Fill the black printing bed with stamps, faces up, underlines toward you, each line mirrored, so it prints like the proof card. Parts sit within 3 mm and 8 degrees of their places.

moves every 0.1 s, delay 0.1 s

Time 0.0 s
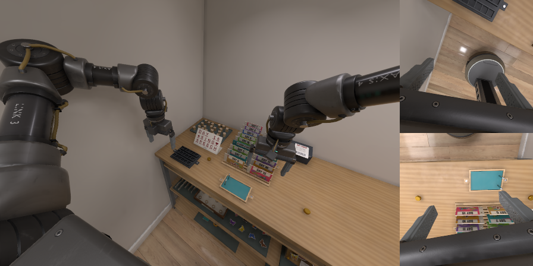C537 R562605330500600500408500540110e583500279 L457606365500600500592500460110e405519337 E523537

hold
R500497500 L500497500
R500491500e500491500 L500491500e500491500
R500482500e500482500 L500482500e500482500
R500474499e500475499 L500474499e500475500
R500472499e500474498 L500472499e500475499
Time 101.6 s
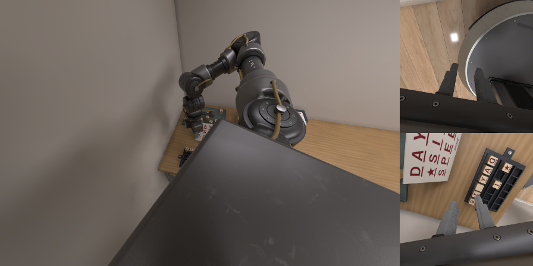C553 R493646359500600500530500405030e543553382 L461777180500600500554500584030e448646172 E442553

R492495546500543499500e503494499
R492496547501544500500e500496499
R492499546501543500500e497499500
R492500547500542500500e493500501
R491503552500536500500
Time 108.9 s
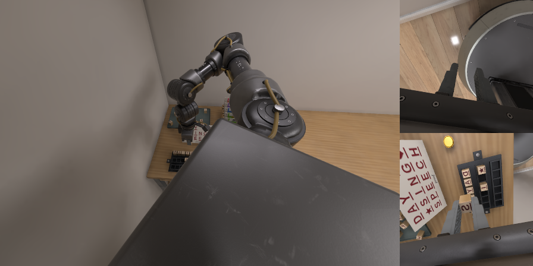C553 R487646345500600500493500400019e528554383 L461777180500600500554500584030e448646172 E442553

R501524471
R500538473
R501547480
R501545490500500500500
R501536497
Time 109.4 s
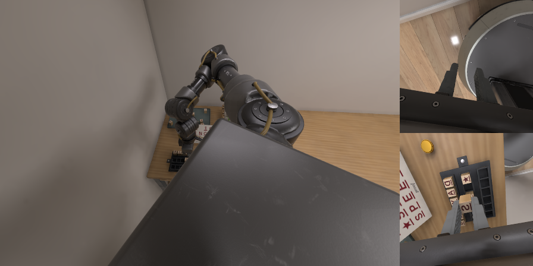C553 R488659334500600500493500400019e517565381 L461777180500600500554500584030e449646173 E442553

R501525499
R500514500
R500508500e499502499
R499503500e498499500
hold
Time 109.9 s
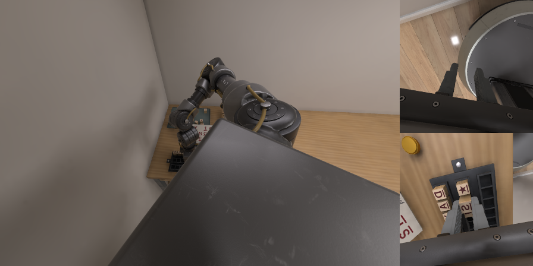C553 R488671333500600500493500400019e517573379 L461777180500600500554500584030e448646172 E442553

R500500500
hold
hold
R500501500
R500502499
R500504499
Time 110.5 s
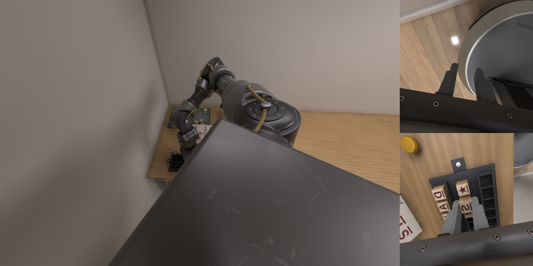C553 R488671333500600500493500400019e516573379 L461777180500600500554500584030e448646172 E442553

R500505499
R501505500
R501506500
R500507500
R500506500
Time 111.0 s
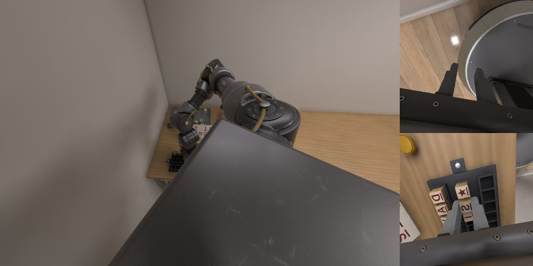C553 R488674332500600500493500400019e517575379 L461777180500600500554500584030e448646172 E442553

R500504500
hold
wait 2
R500500500500500500511
hold
hold
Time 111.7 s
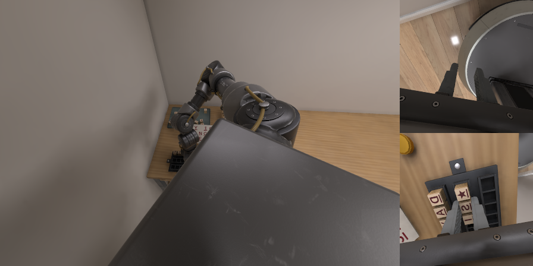C553 R488676332500600500493500400019e517576379 L461777180500600500554500584030e448646172 E442553

hold
hold
hold
R500490500500500500506
R500478500
R500463501500499501500
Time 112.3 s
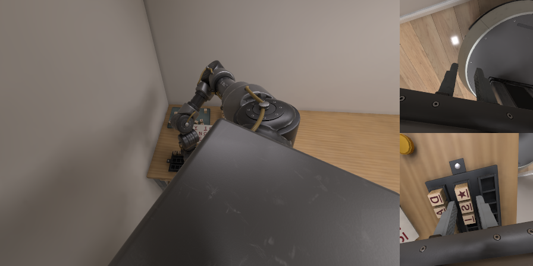C553 R488675332500600500493500400036e517576379 L461777180500600500554500584030e448646172 E442553

R501455502499497501500
R501448506498495501500
R503445511497493501500e524457508
R504445518497493502500
R506448524497493502500
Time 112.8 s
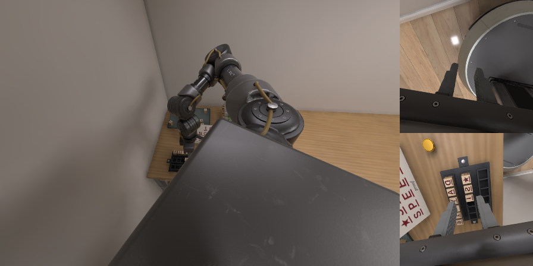C553 R488652335498600497499497400036e523560382 L461777180500600500554500584030e449646173 E442553

R509454533497493501500e555468499
R510460540497492501500e556474495
R511469547496492502500e557485491
R512477551496492502500
R514487554497493501500
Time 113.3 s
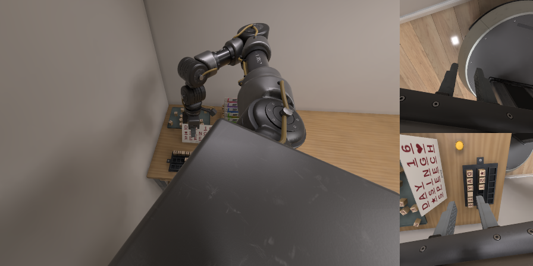C553 R492631352495600492512492401036e549546381 L461777180500600500554500584030e448646173 E442553

R514495556497493501500
R513503557497493501500
R513510556497493501500
R513520552498493501500
R512530548498493501500
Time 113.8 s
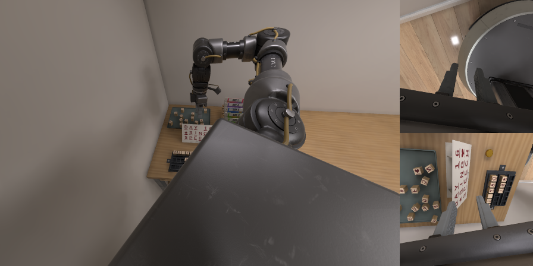C553 R499629378494599484524486404036e561548378 L461777180500600500554500584030e448646172 E442553

R510541541498493501500
R507548533498493500500
R505554523497492500500
R503556516497493500500
R502551509498495501500e474517504
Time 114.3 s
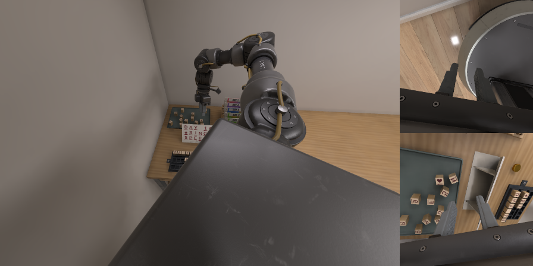C553 R504648397495597478536481409036e552553380 L461777180500600500554500584030e448646172 E442553

R501541503500497500500
R501528500
R500517499
R500507500
hold
